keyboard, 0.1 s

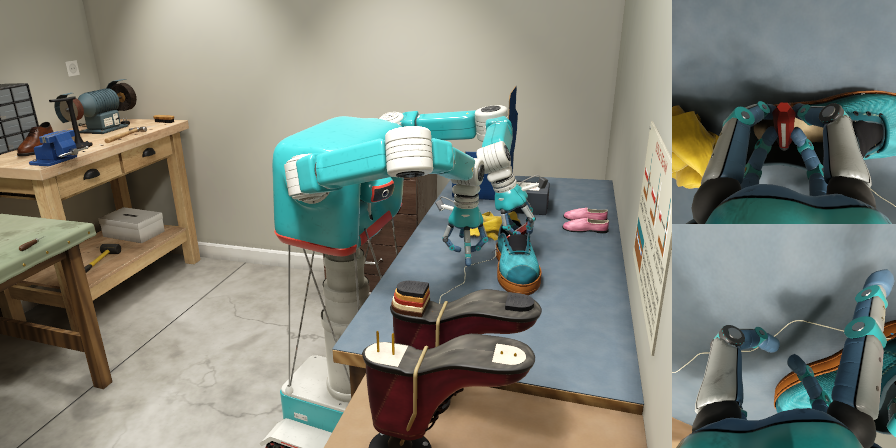R 294 615 1336, -1 100 -1, 99 1 -13, 17, tips 0 -15 111, 93 0 111, 0 15 111, -96 0 109. L 455 583 1386, 38 92 -3, 47 -22 -85, 26, tips 0 21 123, 18 0 124, 0 -18 122, -19 0 122. Base. Camera 668, -2 36 93, 100 6 0

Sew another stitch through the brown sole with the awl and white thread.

R> d1 f12 L> x15
